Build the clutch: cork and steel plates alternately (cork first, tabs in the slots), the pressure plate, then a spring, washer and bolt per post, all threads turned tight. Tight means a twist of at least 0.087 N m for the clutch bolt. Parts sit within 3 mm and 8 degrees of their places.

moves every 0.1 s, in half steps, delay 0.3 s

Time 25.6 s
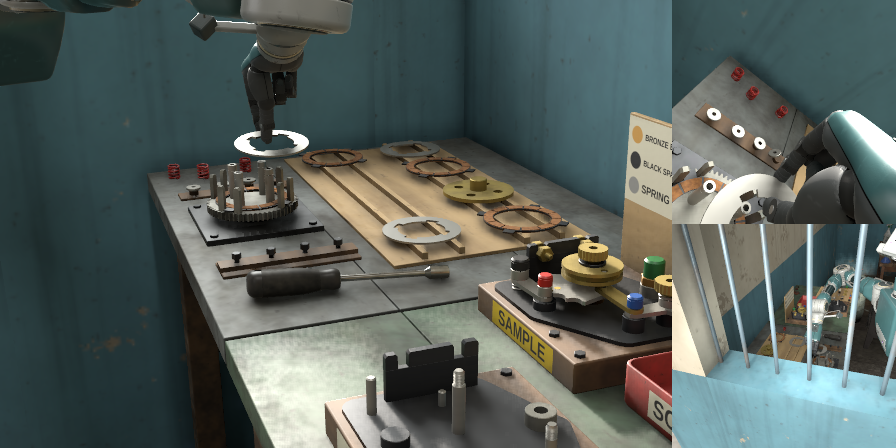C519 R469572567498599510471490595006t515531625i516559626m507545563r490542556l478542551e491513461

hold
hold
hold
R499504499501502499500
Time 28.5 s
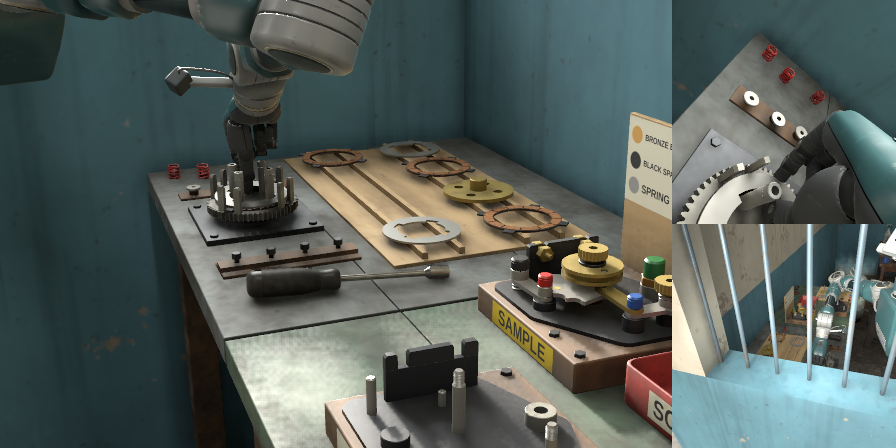C519 R466590567501600505473496596007t516531625i516560626m507545563r490543556l478542551e494521466

Rt501498500i500502500
Rt500493500i500508500m500499504r500498503l500499503
Rt499495499r500497504
Rm500499508r500498507l501498506
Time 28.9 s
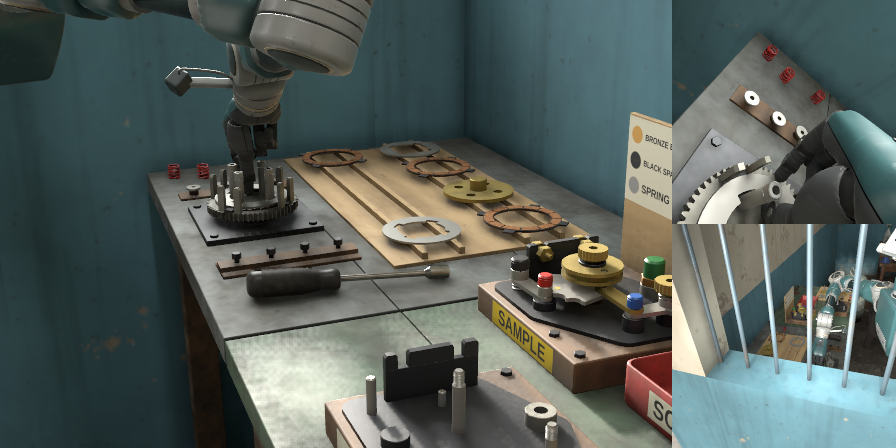C519 R466590567501600505473496596010t516529625i516562626m507545563r490543556l478542551e494521466

Ri499502500m500499507l500499504
Rm499500506r500500504l500500503
Rm500500502r500500502l500500502
Rm500501502r500500502
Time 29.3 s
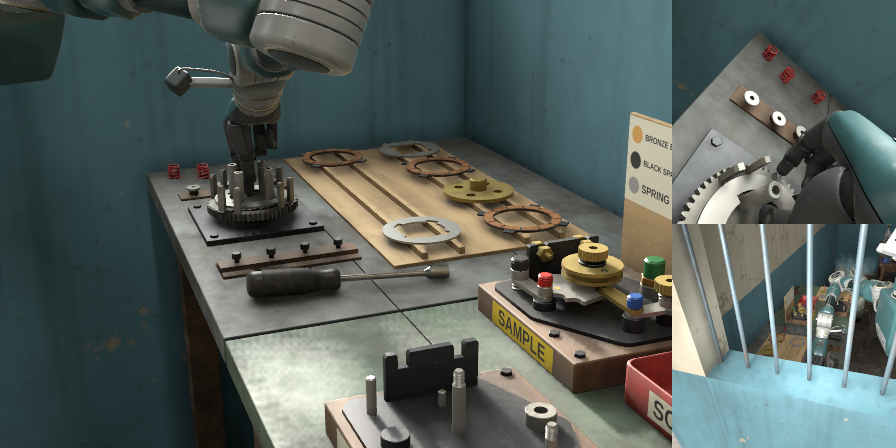C519 R466590567501600505473496596018t515524624i516570626m507543569r490540562l478540555e494521466

Rr500500502
R496488501l501500501
R496468501
R499444501e499466490
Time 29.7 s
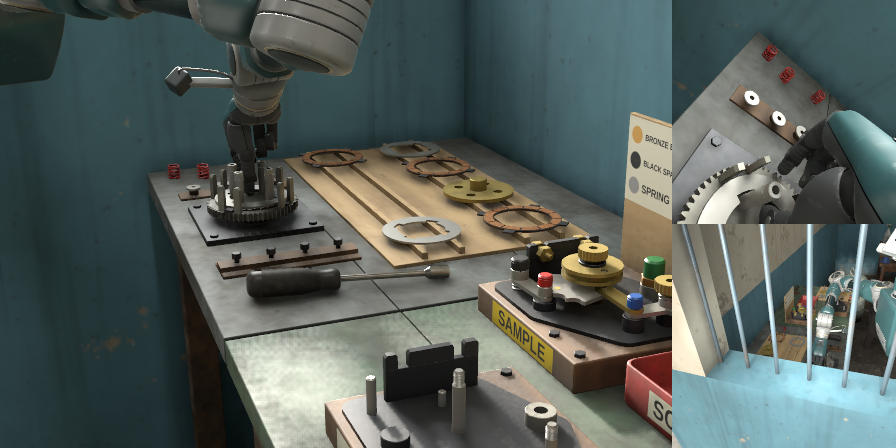C519 R466590567501600505473496596018t515523624i515570626m507544574r490540565l478540558e494521466

R499420501l500499501
R506426522
R521456556501498501500
R538484584503498503500
